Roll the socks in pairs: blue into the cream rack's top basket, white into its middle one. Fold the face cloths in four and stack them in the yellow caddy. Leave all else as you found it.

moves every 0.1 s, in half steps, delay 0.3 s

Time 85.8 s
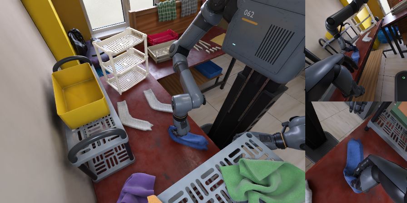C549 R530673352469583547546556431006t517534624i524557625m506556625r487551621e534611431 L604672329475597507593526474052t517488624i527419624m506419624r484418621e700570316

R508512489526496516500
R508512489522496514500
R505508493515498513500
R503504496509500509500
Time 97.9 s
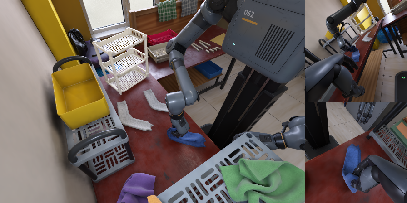C549 R529671350467589531565545439007t517534624i524558625m506557625r487551621e530607435 L604672329475597507593526474052t517488624i527419624m506419624r484418621e700570316

R515508486518488522500
R515508486516488523500
R515508486515490522500
R513508489513492518500
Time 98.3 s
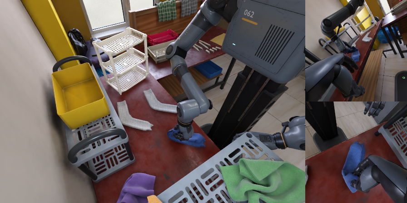C549 R531672347450577539561564452007t517534624i524558625m506557625r487551621e530608424 L604672329475597507593526474052t517488624i527419624m506419624r484418621e700570316

R510506493511494513500
R504504496505496506500
R502502499501498502500
R500500500
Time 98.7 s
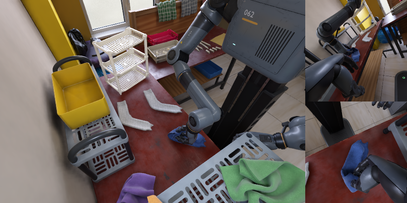C549 R533673345438565543554576463007t517534624i524558625m506557625r487551621e531608416 L605672329475597507593526474052t517488624i527419624m506419624r484418621e700570316

hold
hold
hold
hold
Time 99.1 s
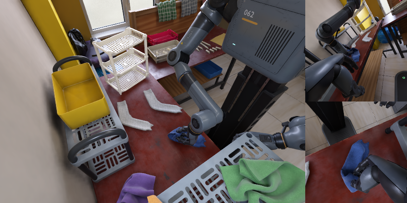C549 R533674345437564543553576464007t517534624i524558625m506557625r487551621e531608415 L604672329475597507593526474052t517488624i527419624m506419624r484418621e700570316

R505500502500496500500
R512502505500492500500
R519504506500486500500
R521506507500484500500
R524506508500482500500
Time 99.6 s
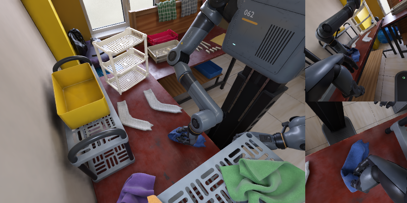C549 R534674345436564542554576465007t517534624i524558625m506557625r487551621e531608416 L604672329475597507593526474052t517488624i527419624m506419624r484418621e700570316

R524504508500482500500
R520504508500486500500
R513504505500490500500
hold
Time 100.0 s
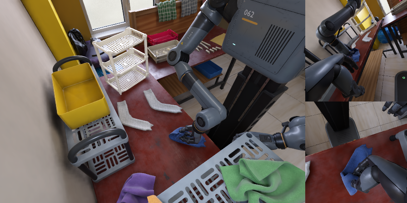C549 R539675346431565533558576472007t517534624i524558625m506557625r487551621e531608417 L604672329475597507593526474052t517488624i527419624m506419624r484418621e700570316

R502500499500498500500
hold
hold
R503496501t500502500
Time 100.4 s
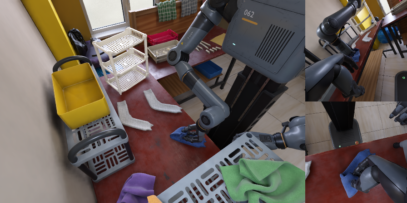C549 R541675347429564529560577475007t517534624i524558625m506557625r487551621e531609418 L605672329475597507593526474052t517488624i527419624m506419624r484418621e700570316

R504494500t500496501i500505501m500506501r499508501
R508492498t500485501i502517501m500518501r498521501
R511490495t500478500i502520500m500522500r497532500
R514488493498500496500t500480499i502520499r498524499
R519486493496500493500m500512499
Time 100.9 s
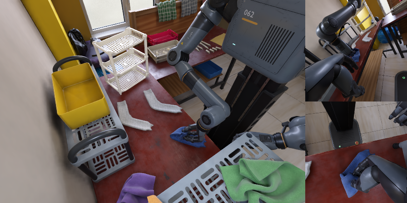C549 R541675347429564529560577476008t517533624i525559625m506558625r487552622e531609418 L604672329475597507593526474052t517488624i527419624m506419624r484418621e700570316

R519482493495500485500r500504499
R515476495491500478500
R510474497488500470500r500501500
R503472501486500467500
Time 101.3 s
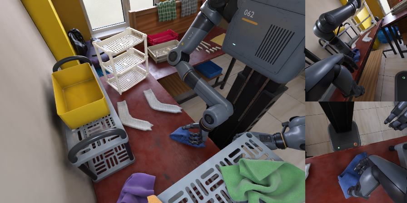C549 R545672346431567528562575475052t517512624i527581625m506580625r484582621e532609417 L604672329475597507593526474052t517488624i527419624m506419624r484418621e700570316

R491474504486504467500
R483478506487506469500
R481484507488506470500
R482486509488508470500
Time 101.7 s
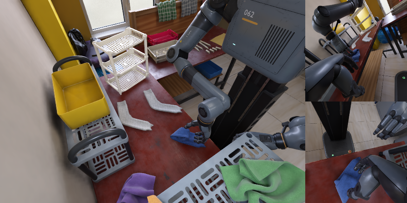C549 R547667345449583520577555468057t517510623i527583625m506584625r484583621e530608426 L604672329475597507593526474052t517488624i527419624m506419624r484418621e700570316

R482486509488508470500
R482488509486506471500
R480492510486506471500
R480496510485508470500
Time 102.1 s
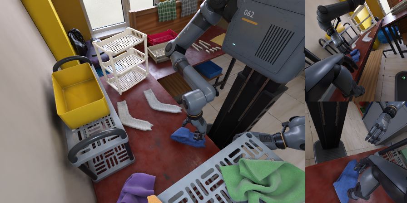C549 R545664346467593515585536461057t517510623i527583625m506584625r484583621e529607433 L604672329475597507593526474052t517488624i527419624m506419624r484418621e700570316

R482498509485508470500
R482500509486508471500
R482502509484506472500
R480502510484506472500
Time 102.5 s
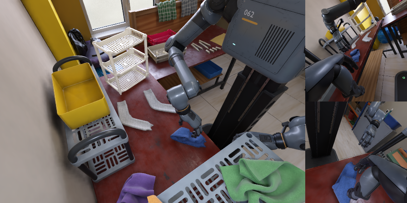C549 R542662348490599505588512454057t517510623i527583625m506584625r484583621e529606441 L604672329475597507593526474052t517488624i527419624m506419624r484418621e700570316

R481504512484508472500
R483508511482508473500
R483510511481506471500
R482510509481506471500
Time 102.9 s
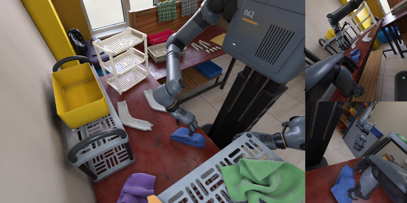C549 R538662349511599494586487450057t517510623i527583625m506584625r484583621e531605446 L605672329475597507593526474052t517488624i527419624m506419624r484418621e700570316

R484514508482508473500
R485516510484506477500
R492510506490504485500
hold
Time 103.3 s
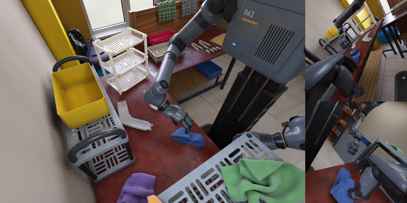C549 R535663351531593479578463449057t517510623i527583625m506584625r484583621e534607448 L604672329475597507593526474052t517488624i527419624m506419624r484418621e700570316

R500500500500500500500
hold
R498502501500500500500t500498500i500503500m500502500r500503500
R497508504498502496500
